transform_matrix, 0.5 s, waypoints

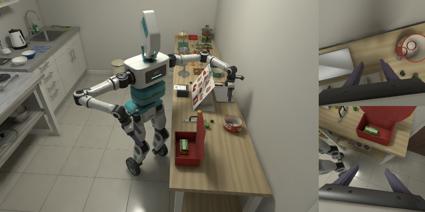R 406 -367 188, 23 35 -91, 83 -55 0, 100. L 501 510 144, 9 7 -99, 62 -79 1, 63. Base. Camera 1192 -901 1166, -59 53 -61, 67 75 0
right matrix: 0.499 0.835 0.234 0.406 0.756 -0.551 0.354 -0.367 0.424 0.000 -0.906 0.188; gripper: 0.100
left matrix: 0.780 0.619 0.093 0.501 0.615 -0.786 0.066 0.510 0.113 0.006 -0.994 0.144; gripper: 0.063
base: 0.000 0.000 0.000

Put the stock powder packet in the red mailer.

right matrix: 0.499 0.835 0.234 0.406 0.756 -0.551 0.353 -0.367 0.424 0.001 -0.906 0.188
left matrix: 0.747 0.658 0.094 0.375 0.654 -0.753 0.077 0.640 0.121 0.004 -0.993 0.128
